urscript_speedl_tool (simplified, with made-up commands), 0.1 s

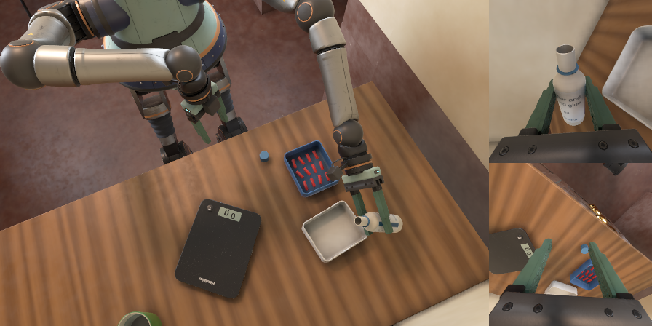R -119 781 420, 13 99 -9, 59 -1 81, 61. L 255 833 176, 27 34 -90, -63 77 11, 41. Camera 937, -6 92 38, 100 6 0

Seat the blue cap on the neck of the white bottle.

right: speedl(in_tool([-0.146, 0.072, 0.142, -0.09, -0.13, -0.46]), a=5)
right: rq_move(74)
left: speedl(in_tool([-0.036, 0.014, 0.026, 0.01, 0.00, 0.70]), a=5)
left: rq_move(143)
